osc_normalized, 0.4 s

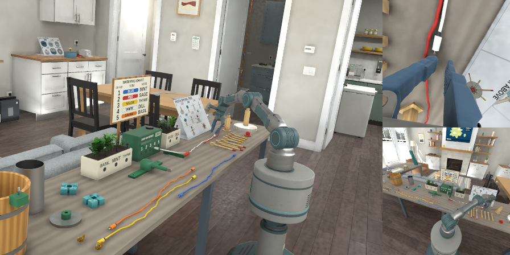R 668 -482 32, 25 1 -97, 96 11 25, 20. Base. Camera -354 2008 743, 42 -87 -25, -88 -46 11

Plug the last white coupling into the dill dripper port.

[0.037, -0.007, -0.101, -0.005, -0.003, 0.001, 0.55, 0.000, 0.000, 0.000]
